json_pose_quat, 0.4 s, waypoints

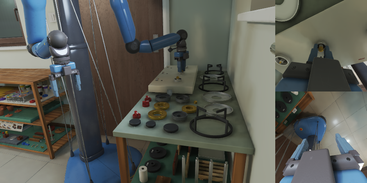R 215 -220 129, 0 0 -100, 0 -100 0, 94. L 295 541 79, 0 0 -100, -9 -100 0, 24. Base. Camera 1044 -543 384, -70 63 -32, 68 73 -7
{"right": {"position": [0.215, -0.220, 0.129], "rotation": [0.000, 1.000, 0.000, 0.000], "gripper": 0.094}, "left": {"position": [0.295, 0.541, 0.079], "rotation": [0.000, 0.999, -0.047, 0.001], "gripper": 0.024}, "base": [0.000, 0.000, 0.000]}

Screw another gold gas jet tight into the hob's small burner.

{"left": {"position": [0.294, 0.541, 0.079], "rotation": [0.000, 0.923, 0.384, 0.001]}}
